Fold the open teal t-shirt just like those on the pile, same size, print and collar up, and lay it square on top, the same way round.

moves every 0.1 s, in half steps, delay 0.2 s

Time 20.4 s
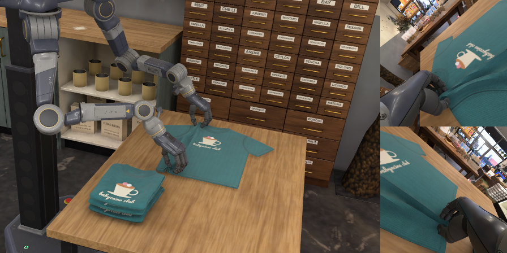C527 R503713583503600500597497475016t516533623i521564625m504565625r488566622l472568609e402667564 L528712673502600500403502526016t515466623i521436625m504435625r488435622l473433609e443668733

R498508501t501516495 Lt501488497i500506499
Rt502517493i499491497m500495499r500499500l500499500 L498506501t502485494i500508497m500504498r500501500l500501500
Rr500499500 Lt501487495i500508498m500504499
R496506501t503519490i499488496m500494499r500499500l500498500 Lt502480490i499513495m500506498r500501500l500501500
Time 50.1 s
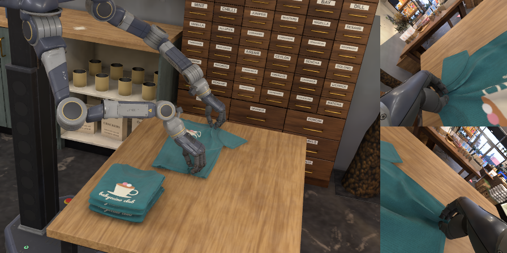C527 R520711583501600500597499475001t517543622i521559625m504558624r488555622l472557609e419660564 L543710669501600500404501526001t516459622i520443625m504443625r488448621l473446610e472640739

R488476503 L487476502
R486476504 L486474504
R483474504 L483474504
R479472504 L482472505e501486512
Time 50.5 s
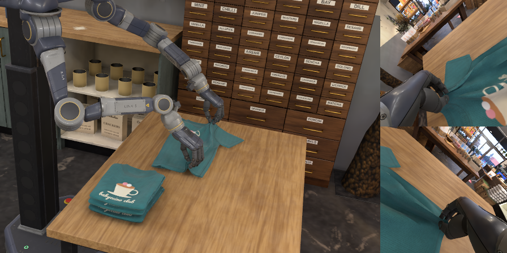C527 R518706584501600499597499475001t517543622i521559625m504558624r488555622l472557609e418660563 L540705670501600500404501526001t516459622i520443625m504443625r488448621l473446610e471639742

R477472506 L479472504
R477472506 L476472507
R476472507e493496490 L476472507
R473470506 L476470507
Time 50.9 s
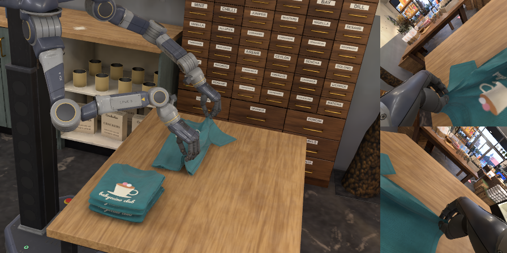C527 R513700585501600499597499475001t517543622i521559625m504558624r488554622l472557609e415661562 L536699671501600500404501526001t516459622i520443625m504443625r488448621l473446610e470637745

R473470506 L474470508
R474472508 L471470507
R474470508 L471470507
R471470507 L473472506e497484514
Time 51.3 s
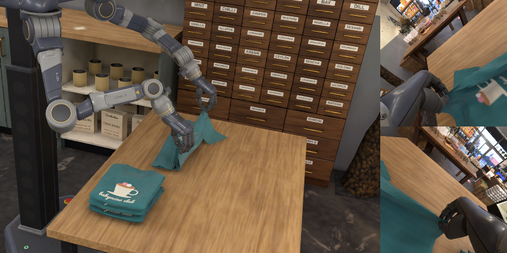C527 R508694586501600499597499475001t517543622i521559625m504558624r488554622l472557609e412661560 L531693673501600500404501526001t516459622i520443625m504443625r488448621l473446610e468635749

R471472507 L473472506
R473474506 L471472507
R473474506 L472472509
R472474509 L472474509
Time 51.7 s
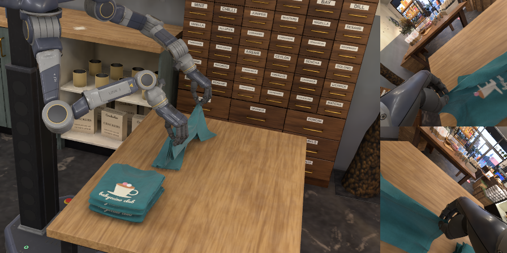C527 R502688588501600499597499474001t517543622i521559625m504558624r488554622l472557609e410661560 L525686674501600500404501526001t516459622i520443625m504443625r488448621l473446610e466632753

R474476508 L473476506
R473478506 L474478505
R474478505 L476480507
R477478506e497494492 L476480507
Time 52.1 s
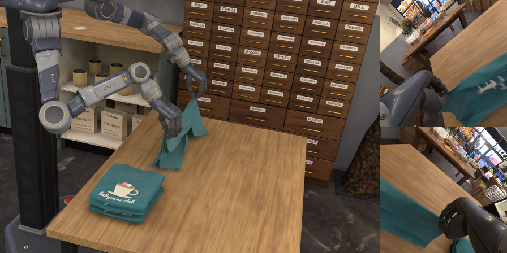C527 R496682590501600499597499475001t517543622i521559625m504558624r488554622l472557609e408662560 L519681675501600499404501526001t516459622i520443625m504443625r488448621l473446610e464631756

R477480506 L477480506
R479484504 L480482506
R480486506 L482486505
R482486505 L482486505e499488506
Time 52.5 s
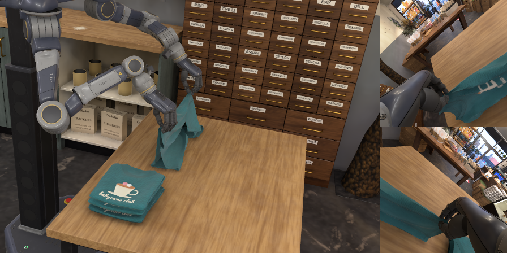C527 R491678591501600499597499475001t517543622i521559625m504558624r488554622l472557609e406662559 L514677677501600500404501526001t516459622i520443625m504443625r488448621l473446610e461629759

R485488503 L483488504
R487490502 L485490503
R491494501 L491492501
R496496501
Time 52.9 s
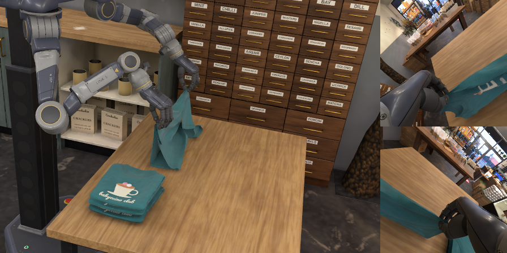C527 R488675592501600499597499475001t517543622i521559625m504558624r488554622l472557609e406662559 L511674678501600500404501526001t516459622i520443625m504443625r488448621l473446610e460628760

hold
hold
hold
hold
hold
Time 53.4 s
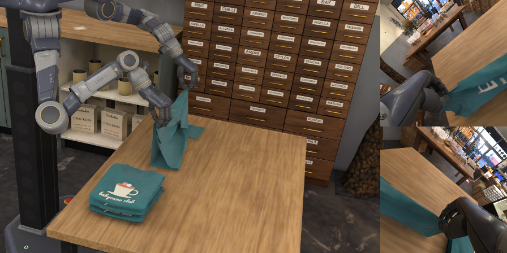C527 R488675592501600499597499475001t517543622i521559625m504558624r488554622l472557609e406662559 L511674678501600500404501526001t516459622i520443625m504443625r488448621l473446610e460627761

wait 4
R498502501501500502500 L497506499501498502500
R500506500502500503500 L497512499502498503500
R503508498503500505500 L498514501503498505500
R503512498502498506500 L498512501502498506500
R503514498502498506500 L500512500502498506500
R504514499502498506500l500499500 L500512500502498506500
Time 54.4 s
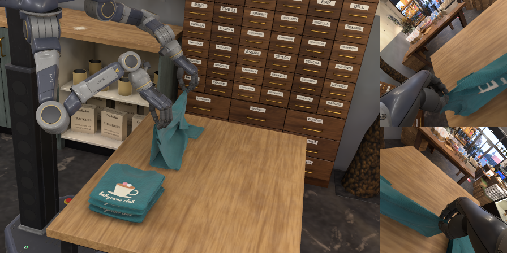C527 R488676592498600501597502475001t517543622i521559625m504558624r488554622l472557609e406662559 L510676678499600501403498525001t516459622i520443625m504443625r488448621l473446610e461628760

R506514498502498506500 L500514500502498506500
R506514498502498506500 L502516499502498506500
R508514497502498506500 L501516497502498506500
R509514496502498506500 L502514499502498506500
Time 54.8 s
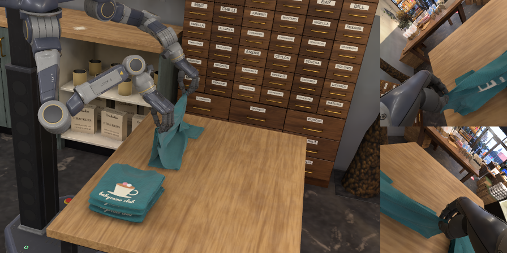C527 R489679591493600502597507476001t517543622i521559625m504558624r488554622l472557609e408661559 L511679678493600502403493523001t516459622i520443625m504443625r488448621l473446610e462629758

R509516496502498506500 L504514499502498506500
R511516495502498506500m501497499 L506516498502498506500
R514516496502498506500e516488494 L507516496502498506500e514498488
R515516497502498506500m500497499 L509516496503498508500
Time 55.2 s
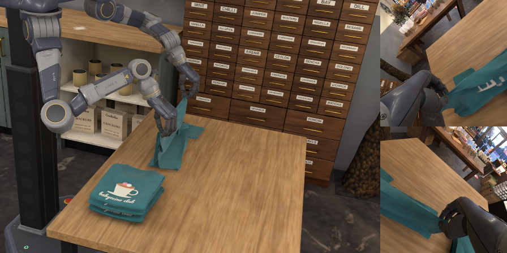C527 R492683591488599503597512478001t517543622i521559625m504558624r488554622l472556609e410660559 L512683678488599503403488522001t516459622i520443625m504443624r488448621l473446610e464630757

R516518494502498506500 L511516498503498508500
R517518493502498506500 L511516498500498507500
R518516495502498506500i499490497 L511516495500498507500
R518514495502498506500 L511516495502498506500
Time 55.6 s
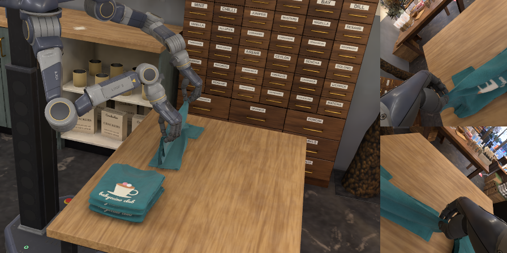C527 R495687590483598504596518480000t517543622i521559625m504558624r488554622l472556609e413658558 L514687677482598505404482520000t516459622i520443625m504443624r488448621l473446610e467630754

R518516495502498506500 L512516497502498506500
R517514493502498506500 L512514497502498506500
R509506496 L508508497
Rm500497499
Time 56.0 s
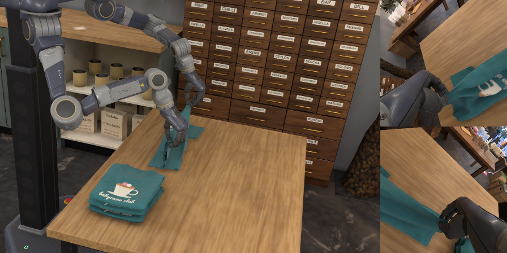C527 R500691589477597505595523481000t516543622i520558625m504558624r488554622l472556609e418656558 L517691676477597505405476518000t516459622i520443625m504443624r488448621l473446610e469631751

hold
R496500501
Rr500499500
hold
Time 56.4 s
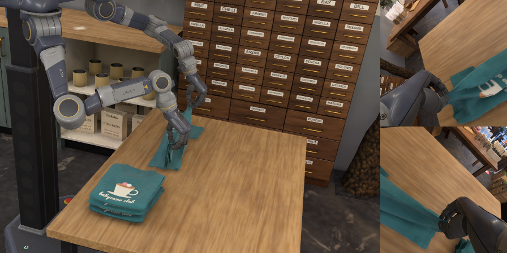C527 R501692588476597505595525482000t516542622i520558625m504557624r488554622l472556609e419656558 L518692676475597505405475518000t516459622i520443625m504443624r488448621l473446610e470631749

Rt501513495
R497500499
R497500499i500490497
Rm501497499l500499500
hold
Rt501514494i500489496m500496499
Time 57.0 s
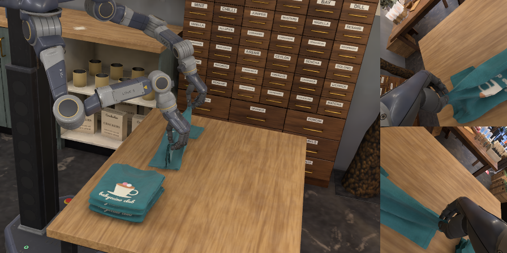C527 R501692588476597505595525482000t517542622i521558625m504557624r488554622l472556609e419656559 L518692676475597505405475518000t516459622i520443625m504443624r488448621l473446610e470631749

R503504498499500503500m500496499 L502502499501500502500
R513510494501500504500 L511508498501498504500
R520512494502498506500r500499500 L517514496500498507500
R523514494502498506500 L517516493
R522514493501498504500l500499500 L518514495501498504500
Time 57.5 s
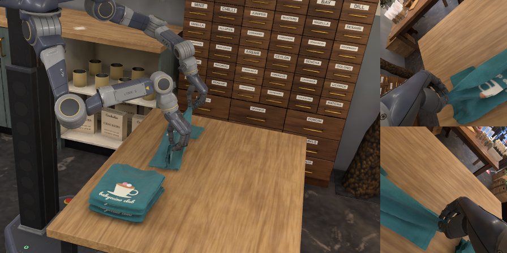C527 R502693588474596505595527482000t517542623i522558625m504557624r488554622l472555609e420655559 L519693676474596505405473517000t516459622i520443625m504443624r488448621l473446610e471631748

R520514494501498504500 L517512496501498504500e516496480
R520512494501500504500 L517512496502498503500
R520512494 L516512494502498503500
R520512494501498502500 L517512493
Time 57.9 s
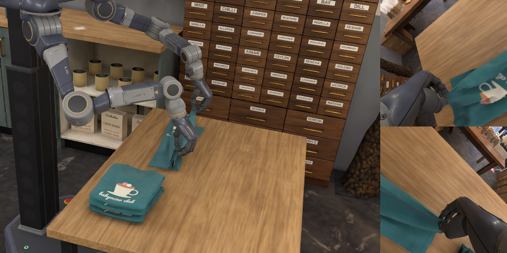C527 R508697586469595505594531484000t517542623i522558625m504557625r488553622l472555609e426652560 L523697675469595505406469516000t516459622i520443625m504443624r488448621l473446610e473632745

R522512493501498502500 L518512495499500503500
R520512494499500503500 L517512496
R520512494499500503500 L517512496501498502500
R520510494501498502500 L516510494501498502500
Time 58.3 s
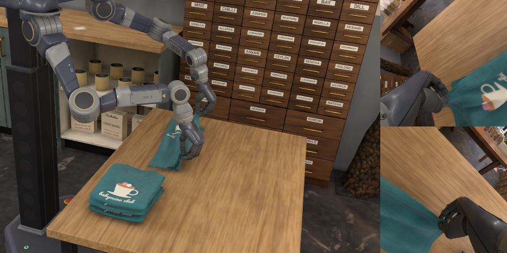C527 R513700585467594506593534485000t517542623i522558625m504557624r488553622l472554609e430650562 L527700674467594506407466515000t516459622i520443625m504443624r488448621l473446610e476632740

R517510493 L516510494
R517510493501500502500 L516510494501500502500
R518510495 L516510494
R518510495 L514510496
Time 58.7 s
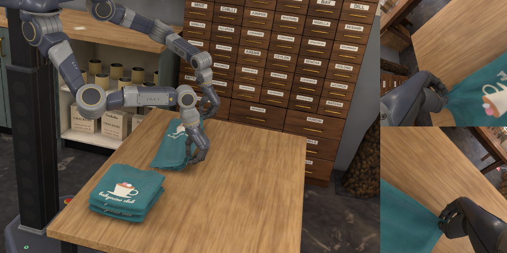C527 R517703584465593506592536486000t517542623i522558625m504557624r488553622l472554609e435648564 L532702673465594506408465514000t516459622i520443625m504443624r488448621l473446610e478633736

R514510496498498501500 L513510498498498501500
R514510496 L512510497
R514508496 L514510496500500500500
R514508496 L514508496
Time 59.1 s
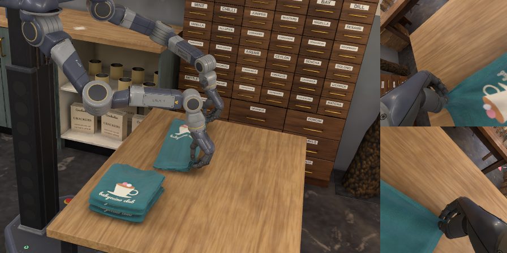C527 R522705583463593506592537486000t517542623i522558625m504557624r488553622l472554609e439645567 L535705672464593506408463514000t516459622i520443625m504443624r488448621l473446610e479634733

R513508494 L511506495
R511506495 L511506498
R509504496 L511506498
R508504497 L511504498
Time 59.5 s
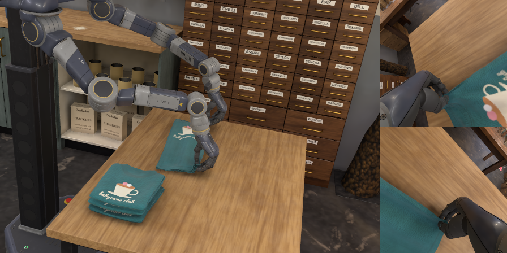C527 R525708581463593505592537486000t517542623i522558625m504557624r488553622l472554609e442643570 L539707671463593506408463514000t516459622i520443625m504443624r488448621l473446610e480634729

R509506496 L509504496e509494482
R509504496 L509504496
R508502497 L509502499
R504502499 L504502499
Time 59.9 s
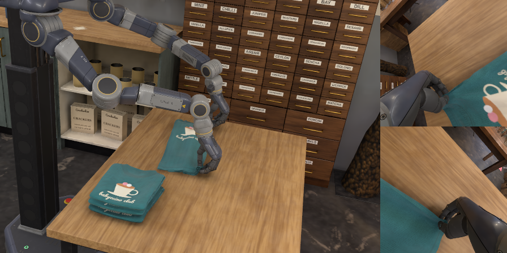C527 R528709581463593505592537486000t517542623i522558625m504557624r488553622l472554609e445641573 L541709670463593506408463514000t516459622i520443625m504443624r488448621l473446610e481634726

L501500497500500500500
hold
hold
hold
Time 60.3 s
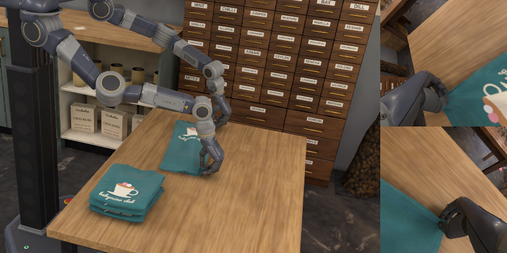C527 R530710580463593505592537486000t517542623i522558625m504557624r488553622l472554609e447640575 L543710670463593506408463514000t516459622i520443625m504443624r488448621l473446610e482634724

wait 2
R496496501
hold
R496498501501500502500
R496498501
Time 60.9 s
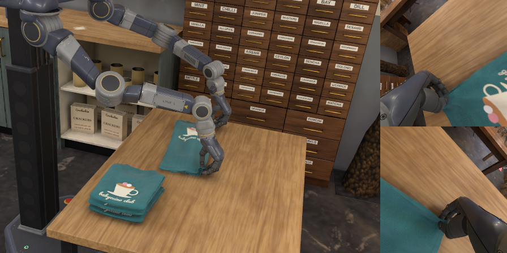C527 R530710580463593505592537486000t517542623i522558625m504557624r488553622l472554609e447640575 L543710670463593506408463514000t516459622i520443625m504443624r488448621l473446610e482634724

hold
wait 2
R499498498499500498500 L498498501
R502498499 L502500499
R502500499501500497500 L504500499501500497500
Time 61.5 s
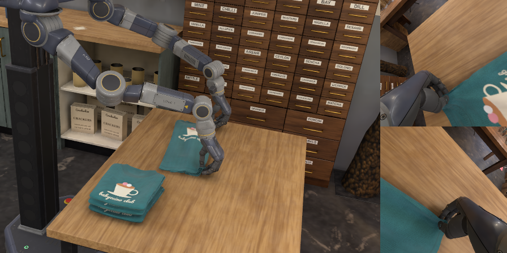C527 R530710580463593506592538486000t517542623i522558625m504557624r488553622l472554609e447640575 L543710670463593506408463514000t516459622i520443625m504443624r488448621l473446610e482634724

R504500499499500496500 L504500499499500496500
R503500498499500496500 L504500499
R504500499 L505500497501500497500
R503500498501500497500 L505500497499500496500
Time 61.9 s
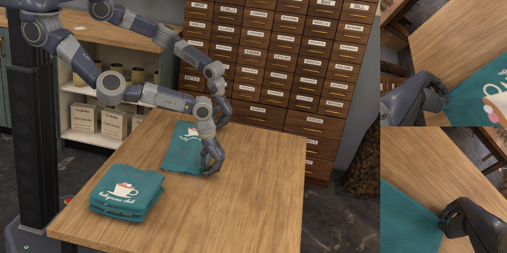C527 R531710580465593505592536486000t517542623i522558625m504557625r488553622l472554609e447640575 L545710670465593506408464514000t516459622i520443625m504443624r488448621l473446610e482634724

R504500499499500496500 L506500498
R502500499 L504500499499500498500
R500500500499500498500 L502500499501500497500
R500498500 L499500498501500497500
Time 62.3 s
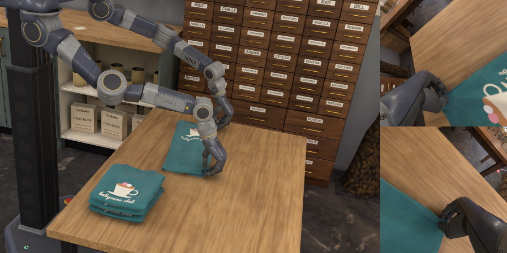C527 R533710580467594505593534486000t517542623i522558625m504557625r488553622l472554609e448639576 L546710669467594505407466514000t516459622i520443625m504443624r488448621l473446610e482634723

R497498499 L497498499
hold
hold
R496498501501500497500 L497498499499500498500
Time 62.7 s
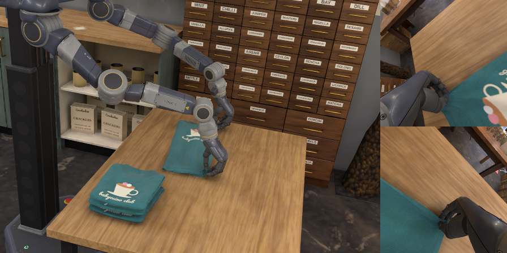C527 R534711580467594505593533486000t517542623i522558625m504557625r488553622l472554609e448639577 L547711669468595505406468514000t516459622i520443625m504443624r488448621l473446610e482634723

R497498499t499507497i499494498m500500499r499504500l500504500 L499498498t501492497i500505497m501501499r500497500l499497500
R497498499499500496500t498494500i499503499m500506500r500508500l500508500 L500498500499500496500t500505500i500496499m500494500r500491500l499491500
R498496501498500494500t498485502i499509500m500510501r500512500l500512500 Lt499514502i501490500m500490501r500487500l499487500
R497498499499500496500t498484502i500510500m500509501r500511500l500508500 L498498501499500496500t499516502i501490501m500491501r500491500l501490500
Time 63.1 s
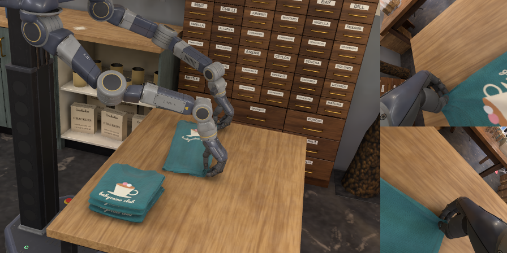C527 R534711579468595505594532486000t517542623i522558625m504557624r488553622l472555609e448640576 L547711669469595505406468514001t516459622i520443625m504443624r488447621l472445610e482634723

R499498498499500496500i500507501l500508500 L500496500498500494500r500493500l501493500
R500496500498500494500t500496500 L500498500498500494500t500504500
R498496501498500494500 L500498500498500494500t500501500
R498498501499500496500i500499500r500501500e497496492 L499498498501500494500
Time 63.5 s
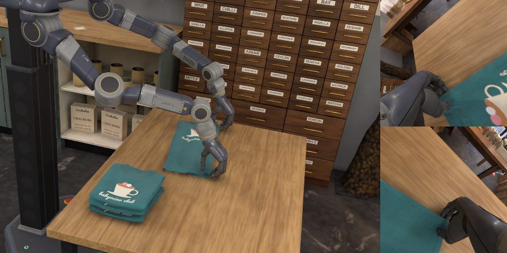C527 R534711579472596504595528486025t515527624i521567625m504567625r487566622l472567609e446641574 L548710669472596504405472514025t515473624i521433625m504433625r488435621l472432610e482635725

R499498498499500496500e498498494 L500498500501500494500
R499496498499500496500e497502499 L500496500499500496500
R498498501499500496500e498502501
L497498499499500498500
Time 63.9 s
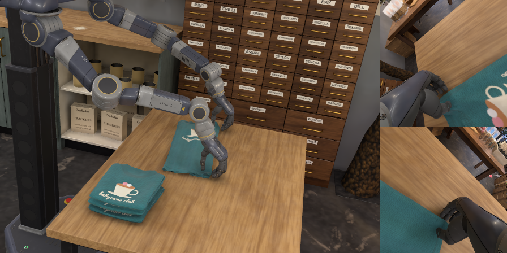C527 R535710579476597503596524486026t515526624i521567625m504568625r487568622l472570609e444642572 L549710669477597504404476514026t515474624i521432625m504432625r488432621l472430610e481635726

hold
hold
R496490501502498499500t500495500i500505500m500504500r500504500l500505500 L498490501499502498500t500504500i500496500m500496500r500495500l500495500
R496478501501496497500t500492500i500508500m500508500r500508500l500508500 L498480501499506496500t500508500i500492500m500492500r500492500l500492500
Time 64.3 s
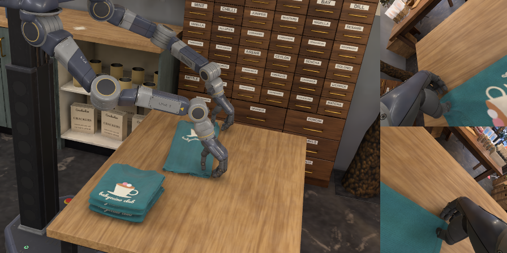C527 R535710579478597503596522486026t515526624i521567625m504568625r487568622l472570609e444643572 L549710669478597504404478514026t515474624i521432625m504432625r488432621l472430610e481635726

R497468499498494494500 L499470498498508494500r500493500
R496464501500490493500 L496464498498508494500e503482515
R493462504500490493500 L497460499497510492500
R493458507499490491500 L495460496497510492500
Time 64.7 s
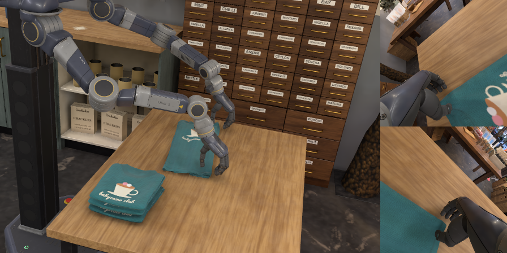C527 R535706579480598503597520488039t515520624i521574625m504574625r487575622l472577609e442643570 L549707669481598504404480518039t515480624i522426625m504426625r488425621l472423610e480634729

R489458509499488491500 L492458496499510491500
R486458512499488491500 L488458493499512491500
R484462516500490493500 L486462490497510492500
R483468518501492494500 L488466489498508494500
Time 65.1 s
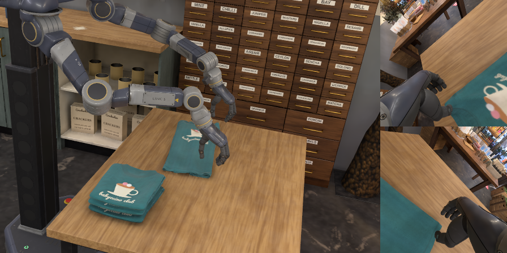C527 R534698581486599501599514497042t515518624i521575625m504575625r487576622l472578609e438644565 L549698668487599503404487525042t515482624i522425625m504424625r488424621l472423610e480631734

R487474516501492494500 L489472491499508496500
R489480512499494496500 L490480492499506496500
R492490506e497496492 L492488496
R495496503 Le503492501
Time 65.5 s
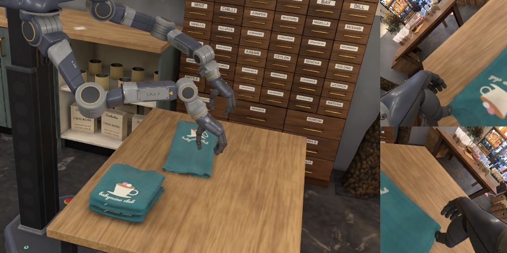C527 R532691584492600500600508504042t515518624i521575625m504575625r487576622l472578609e434646562 L546691666493600503406492533042t515482624i522425625m504424625r488424621l472423610e479629737

R497498499502500499500
hold
R497498499
Rt500498500i500502500m500502500r500502500l500502500 L497500499500502500500t500502500i499498500m500498500r500498500l500498500
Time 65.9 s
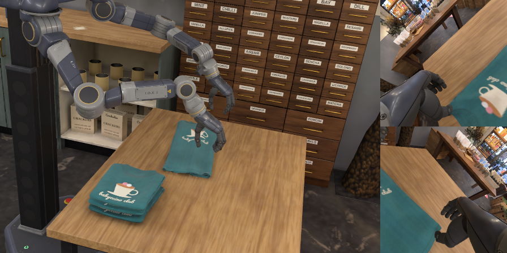C527 R531689585493600500600507505042t515518624i521575625m504575625r487576622l472578609e434646561 L546689665494600503406493533042t515482624i522425625m504424625r488424621l472423610e479628738

R493496504500494500500 L498498497500506500500
R487496509500490500500 L497496492497510499500
R481496511500488500500 L495494489497512499500
R480494513502486499500 L494494487500514500500
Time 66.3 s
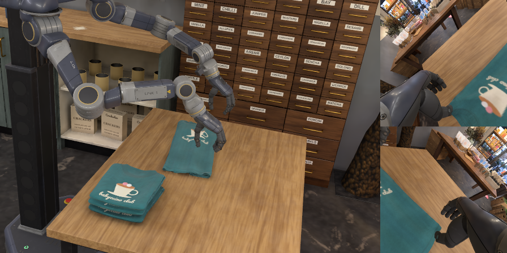C527 R530689585493600500600507507044t515517624i521576625m504577625r487577622l472579609e433646561 L546689665494600503407493535045t515483624i521423625m504423625r488423621l472421610e479628737

R479494516501484497500 L493494483499516498500
R477494516499482498500 L493494483499518498500
R474494519500480500500 L492494481499520498500
R474494522502478499500 L494494480497522499500
